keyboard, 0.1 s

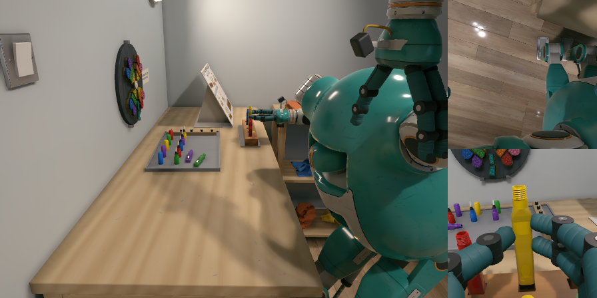R 119 335 1284, -100 0 2, 2 2 100, 12, tips 0 -14 145, 12 14 146, -12 15 146. L 237 132 433, 0 100 0, -25 0 97, 126, tips 0 75 145, 12 -74 147, -12 -74 147. Base. Camera 441, 0 35 94, 100 0 0

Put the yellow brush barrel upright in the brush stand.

R> f2 x12
